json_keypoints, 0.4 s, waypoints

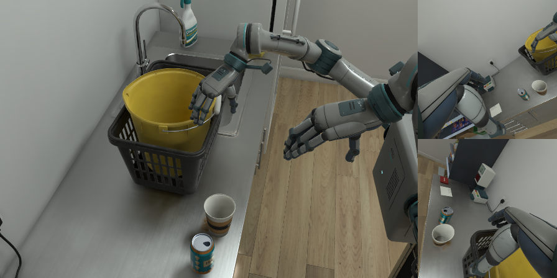R 605 -73 340, 3 12 -99, 75 65 10, 93, tips 15 -10 122, 21 103 119, 4 105 123, -12 106 120, -28 102 98. L 392 250 549, 13 0 -99, -99 0 -13, 93, tips 15 10 122, 21 -103 119, 4 -105 123, -13 -106 119, -28 -102 98. Camera 537 826 1100, 7 -72 -69, -99 -10 1
{"right": {"points": [601.8, -87.7, 459.3, 562.3, -110.1, 334.7, 647.3, -36.3, 345.8], "thumb": [14.9, -10.4, 122.3], "index": [21.2, 103.3, 118.8], "middle": [3.8, 105.1, 123.3], "ring": [-12.2, 105.9, 119.5], "little": [-28.5, 101.6, 98.1]}, "left": {"points": [376.5, 249.5, 667.9, 336.1, 249.6, 541.5, 448.3, 249.9, 556.3], "thumb": [15.0, 9.7, 122.0], "index": [21.3, -103.4, 119.1], "middle": [4.0, -104.9, 122.9], "ring": [-12.6, -105.6, 119.4], "little": [-28.3, -101.5, 98.4]}}

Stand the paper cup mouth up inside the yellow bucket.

{"right": {"points": [601.8, 30.3, 364.9, 541.9, 4.1, 249.5, 634.6, 68.6, 242.2], "thumb": [15.0, -10.3, 122.3], "index": [21.2, 103.6, 118.7], "middle": [3.9, 104.5, 123.1], "ring": [-12.1, 105.9, 119.8], "little": [-28.7, 102.1, 98.5]}, "left": {"points": [376.7, 249.4, 667.7, 336.3, 249.5, 541.3, 448.4, 249.7, 556.1]}}
